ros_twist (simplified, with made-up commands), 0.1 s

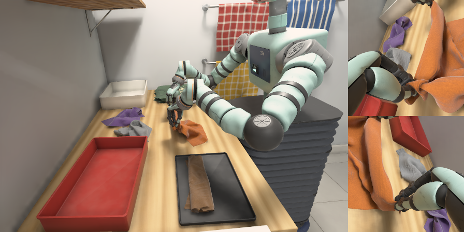R 486 -123 864, 8 -1 -100, 74 67 5, 0, tips 13 35 106, 19 43 106, 3 38 105. L 487 87 865, 8 0 -100, -71 71 -6, 0, tips 12 -32 105, 19 -42 105, 5 -41 106. Base. Camera 522 838 1258, -4 -90 -43, -100 7 -5

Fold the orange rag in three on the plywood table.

right_twist: {linear: {x: 0.081, y: 0.003, z: -0.081}, angular: {x: -0.05, y: 0.09, z: -0.18}}
right_gripper: {position: 0.000}
right_thumb: {thumb_x: 0.000, thumb_y: 0.000, thumb_z: 0.000}
right_index: {index_x: 0.000, index_y: 0.000, index_z: 0.000}
right_middle: {middle_x: 0.000, middle_y: 0.000, middle_z: 0.000}
left_twist: {linear: {x: 0.087, y: -0.003, z: -0.076}, angular: {x: -0.03, y: 0.06, z: -0.01}}
left_gripper: {position: 0.000}
left_thumb: {thumb_x: 0.000, thumb_y: 0.000, thumb_z: 0.000}
left_index: {index_x: 0.000, index_y: 0.000, index_z: 0.000}
left_middle: {middle_x: 0.000, middle_y: 0.000, middle_z: 0.000}
cmd_vel: {linear: {x: 0.000, y: 0.000}, angular: {z: 0.00}}
